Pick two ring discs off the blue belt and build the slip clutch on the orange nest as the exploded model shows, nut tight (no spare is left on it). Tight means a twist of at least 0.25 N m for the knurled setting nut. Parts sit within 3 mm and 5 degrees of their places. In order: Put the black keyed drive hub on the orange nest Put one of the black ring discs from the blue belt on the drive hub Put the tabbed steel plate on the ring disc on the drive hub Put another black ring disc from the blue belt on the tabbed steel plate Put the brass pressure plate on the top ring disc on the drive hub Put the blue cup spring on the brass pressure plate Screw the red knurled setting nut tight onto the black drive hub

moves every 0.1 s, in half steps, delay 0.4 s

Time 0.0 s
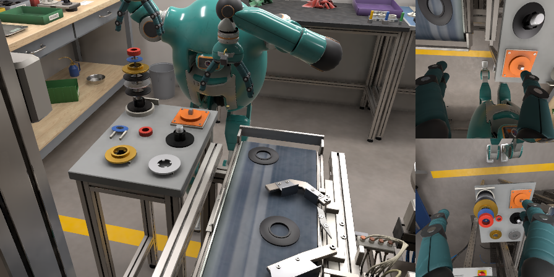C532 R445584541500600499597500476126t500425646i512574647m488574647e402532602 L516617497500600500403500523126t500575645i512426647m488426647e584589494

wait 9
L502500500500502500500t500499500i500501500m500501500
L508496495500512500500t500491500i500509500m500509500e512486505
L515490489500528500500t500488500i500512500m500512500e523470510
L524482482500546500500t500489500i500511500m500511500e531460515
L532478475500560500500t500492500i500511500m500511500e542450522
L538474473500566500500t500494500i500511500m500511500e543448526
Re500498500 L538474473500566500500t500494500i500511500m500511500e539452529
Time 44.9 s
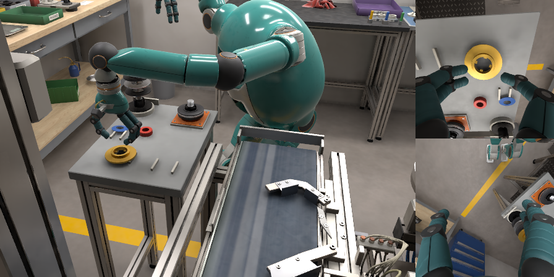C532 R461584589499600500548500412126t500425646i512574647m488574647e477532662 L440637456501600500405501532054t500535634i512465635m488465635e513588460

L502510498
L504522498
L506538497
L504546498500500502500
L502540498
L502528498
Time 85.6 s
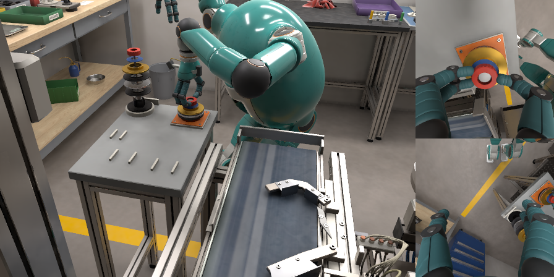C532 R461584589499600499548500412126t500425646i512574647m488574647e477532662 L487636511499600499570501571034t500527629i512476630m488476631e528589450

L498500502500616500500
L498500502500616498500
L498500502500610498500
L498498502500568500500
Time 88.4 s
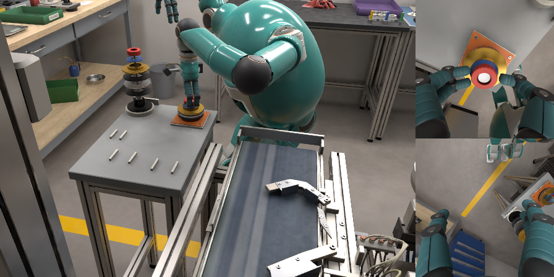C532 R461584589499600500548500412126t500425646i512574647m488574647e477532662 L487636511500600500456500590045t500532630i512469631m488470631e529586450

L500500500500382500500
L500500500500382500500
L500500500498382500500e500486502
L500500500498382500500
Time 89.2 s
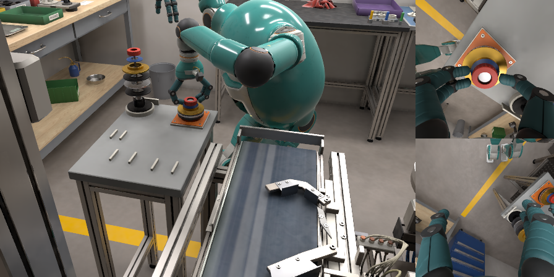C532 R461584589499600499548500412126t500425646i512574647m488574647e477531662 L487636511500600499421499438045t500532630i512469631m488470631e530581451

L500500500500390500500
L500500500500432500500
L500500500500476500500
hold
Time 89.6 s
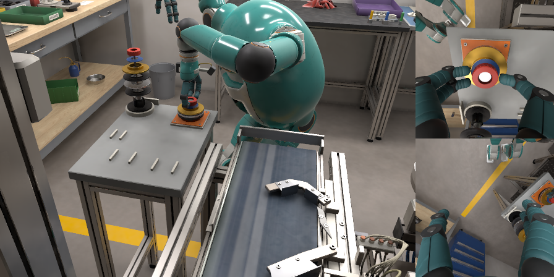C532 R461584589499600500548500412126t500425646i512574647m488574647e477532662 L487636511500600500497500400045t500532630i512469631m488470631e530579451

hold
L500500500500504500500t500494500i500504500m500505500
Lt500493500i500505500
L500500500500504500500i500505500m500505500
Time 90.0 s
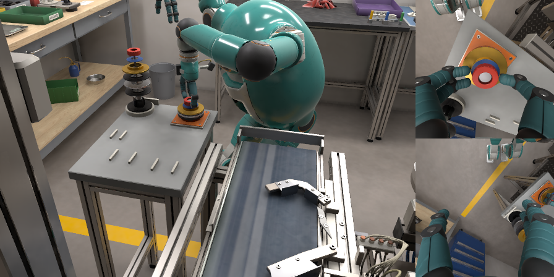C532 R461584589499600500548500412126t500425646i512574647m488574647e477532662 L487636511500600500528500404045t500532630i512469631m488470631e530578451

L500500500500506500500t500501500i500505500m500505500
L500500502500508500500t500502499i500505500m500501500e500496500
L500500502500516500500t500498498i500502499m500503499e500496500
L500500500500554500500t500490496i500505497m500506497
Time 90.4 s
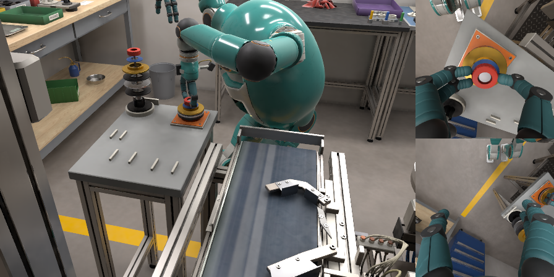C532 R461584589499600500548500412126t500425646i512574647m488574647e477532662 L487636511500600500526500403037t500528630i512474631m488474631e530578451

L500500498500594500500t500485493i500509495m500510495
L500500500500614500500t500485494i500510496m500511495e500506498
L498500500500618500500t500485494i500512496m500513495
L498498500500618500500
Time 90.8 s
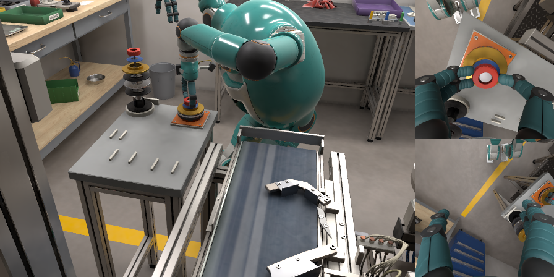C532 R461584589499600500548500412126t500425646i512574647m488574647e477532662 L487636511500600500506500400035t500528629i512476630m488476631e530578451

L498500502500618500500i500512495
L500500502500618500500
L500500502500618500500e496510500
L500500502500618500500
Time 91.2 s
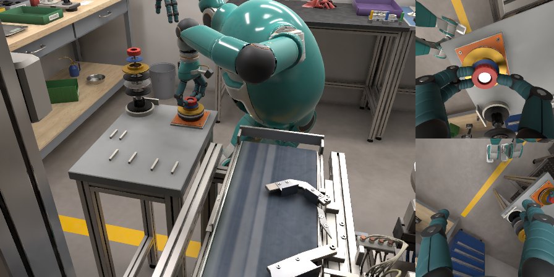C532 R461584589499600500548500412126t500425646i512574647m488574647e477531662 L487636511500600500427500431034t500527629i512476631m488476631e530581450

L500500502500616500500
L500500502500616500500e496510500
L500500502500618500500
L500500502502618500500
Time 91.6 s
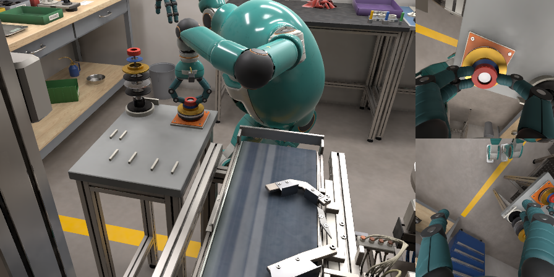C532 R461584589499600500548500412126t500425646i512574647m488574647e477532662 L487636511500600500401500513034t500527629i512476631m488476631e529584450

L500500502502618500500e500506500
L500500502500618500500
L500500502500620500500
L500500500502618500500
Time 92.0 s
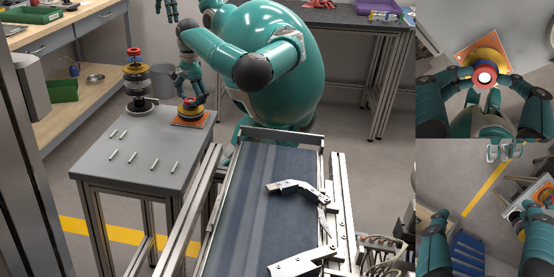C532 R461584589499600499548500412126t500425646i512574647m488574647e477532662 L487636511500600500447500585034t500527629i512476631m488476631e529587450

L500500500502616500500
L500500500500618500500e498508500
L498500502500618500500
L498500502500618500500
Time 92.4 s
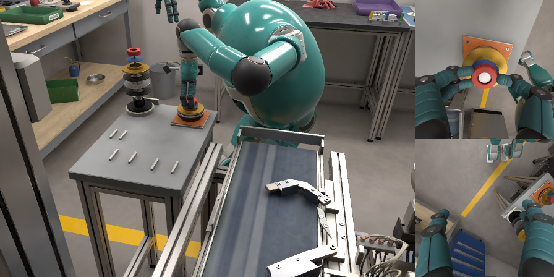C532 R461584589499600500548500412126t500425646i512574647m488574647e477532662 L487636511500600500533500595034t500527629i512476631m488476631e528589450

L498500500502618500500
L498500500502618498500e498510500
L498500500500618498500
L498500502500616500500
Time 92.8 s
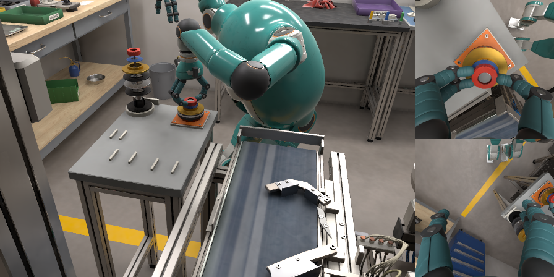C532 R461584589499600500548500412126t500425646i512574647m488574647e477532662 L487636511499600499594501535034t500527629i512476631m488476631e528591450

L498500502500608500500
L498498502500570500500
hold
hold
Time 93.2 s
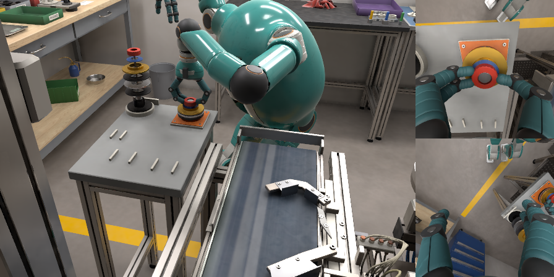C532 R461584589499600500548500412126t500425646i512574647m488574647e477532662 L487636511499600500586500449034t500527630i512476631m488476631e527594451

hold
Lt500492497i500507497m500507497
L498498502500496500500t500501500i500501500m500501500
L498498500500492500500t500502500i500498500m500499500
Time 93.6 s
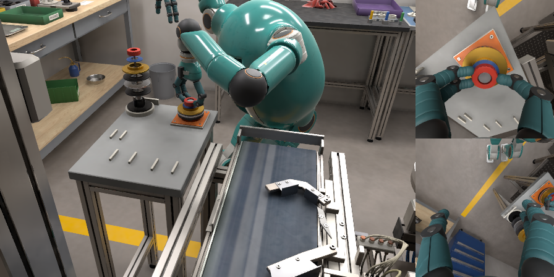C532 R461584589499600500548500412126t500425646i512574647m488574647e477532662 L487636511499600500567500426034t500527630i512476631m488476631e527595451

L498500500500482500500t500502500i500497500m500497500
L500500500500446500500t500503500i500495500m500496500e502488500
L500500500500410500500t500504501i500495500m500494500
L500500500500394500500
L500500500500388500500t500500499m500498499
L502500500500388500500e504484500
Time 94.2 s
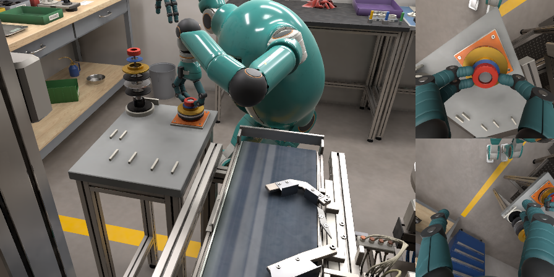C532 R461584589499600500548500412126t500425646i512574647m488574647e477532662 L487636511499600500575500434039t500530630i512474631m488474631e527594451

L502500500500388500500
L500500500500390500500
L500502500500390500500
L500500500500390500500
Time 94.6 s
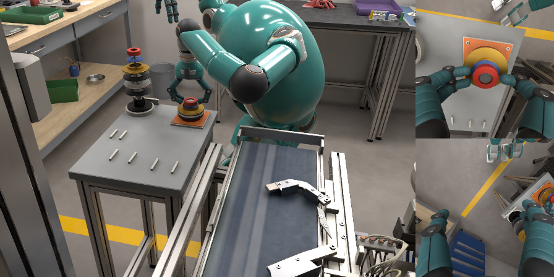C532 R461584589499600500548500412126t500425646i512574647m488574647e477532662 L487636511499600500600501508046t500533630i512470631m488470631e527592450

L500500500500388500500e504482500
L500498500500388500500
L500498500500390500500
L500500500500390500500
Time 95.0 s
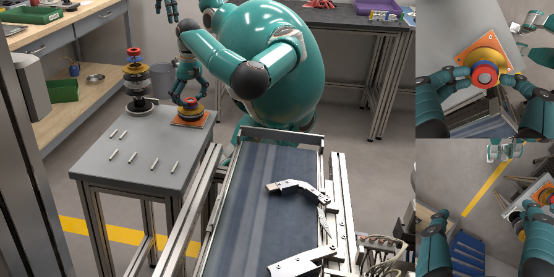C532 R461584589499600500548500412126t500425646i512574647m488574647e477532662 L487636511500600500561500579045t500532629i512470631m488470630e528590450

L500502500500390500500
L500500500498390500500e502484500
L500500500498388500500
L500500500500388500500
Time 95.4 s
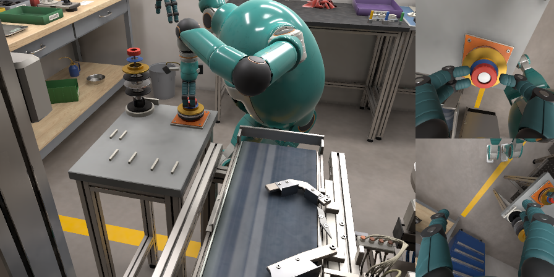C532 R461584589499600500548500412126t500425646i512574647m488574647e477531662 L487636511500600500482500598045t500532629i512470631m488470630e529587450

L500500500500388500500
L500500500500390500500
L500500500500390500500e504486500
L500500500500390500500
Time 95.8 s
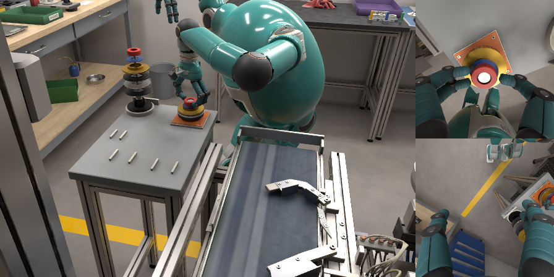C532 R461584589499600500548500412126t500425646i512574647m488574647e477532662 L487636511500600500415500552045t500532629i512470631m488470630e529585450

L500500500500396500500
L500498500500434500500
hold
hold
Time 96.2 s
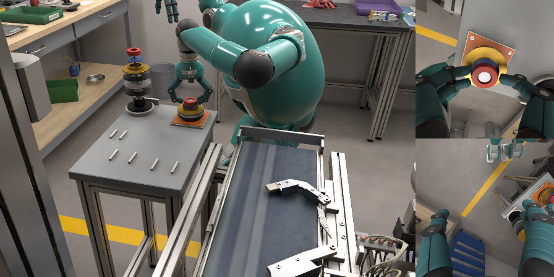C532 R461584589499600500548500412126t500425646i512574647m488574647e477532662 L487636511500600500404500472045t500532629i512470631m488470630e530582450

hold
L500500500500502500500t500493500i500505500m500505500
L500500500500504500500
L500500500500504500500i500505500m500505500
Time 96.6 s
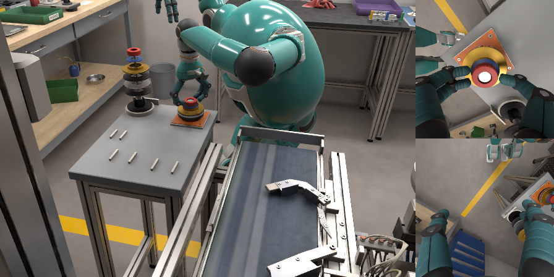C532 R461584589499600499548500412126t500425646i512574647m488574647e477532662 L487636511500600500422500437045t500532629i512470631m488470630e530582450

L500500500500506500500t500501500i500505500m500505500
L502500502500508500500t500499499i500502499m500502500
L500502502500514500500t500493497i500506497m500505498
L500502500500550500500t500486494i500510495m500509496
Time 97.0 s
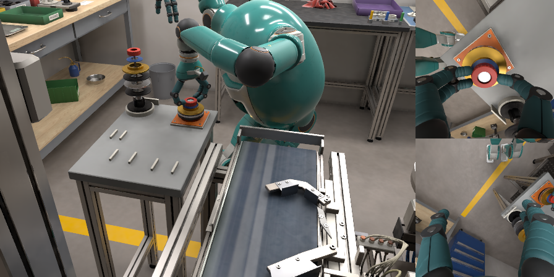C532 R461584589499600500548500412126t500425646i512574647m488574647e477532662 L487636511500600500421500438037t500528630i512473631m488474631e530582450

L500500500500586500500t500485493i500511495m500510495e500500500
L500500500500602500500t500485493i500512495m500512495
L500500500500606500500i500513495
L500500500500608500500t500485494
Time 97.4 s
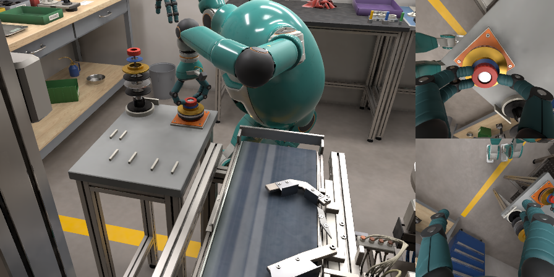C532 R461584589499600500548500412126t500425646i512574647m488574647e477532662 L487636511500600500411500455034t500527629i512475630m488476630e530583450

L500500500500608500500
L500500500500606502500
L500500500500606500500e498506500
L498500500500606500500
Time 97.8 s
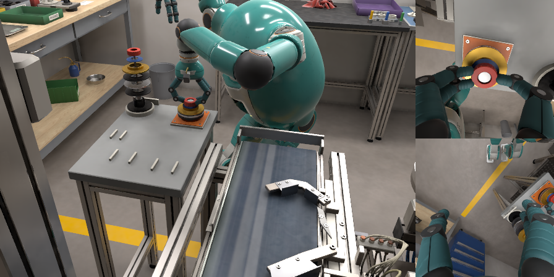C532 R461584589499600500548500412126t500425646i512574647m488574647e477532662 L487636511500600500405500531034t500527629i512475630m488476630e529584450

L498500500502606500500
L498500500502606500500
L498500500500606500500e498506500
L498500500500608500500
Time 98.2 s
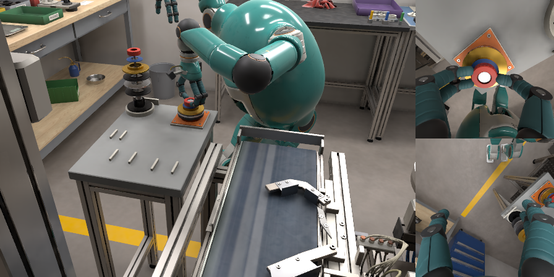C532 R461584589499600499548500412126t500425646i512574647m488574647e477532662 L487636511500600499456501590034t500526629i512475631m488475630e528587450

L498500500502606500500
L496500500502606500500
L496500502502606500500
L496500502500596500500e496506500
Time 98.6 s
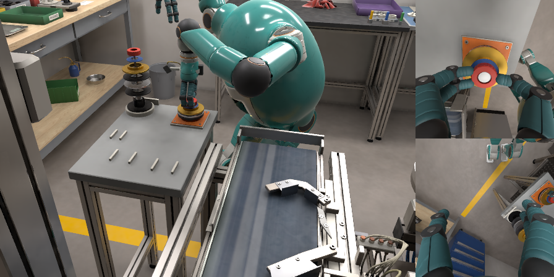C532 R461584589499600499548500412126t500425646i512574647m488574647e477532662 L487636511500600499534501594034t500526629i512475631m488475630e528589450

L496500502500584500500
L498500502502570500500
L498500504502560500500
L498500504500554500500
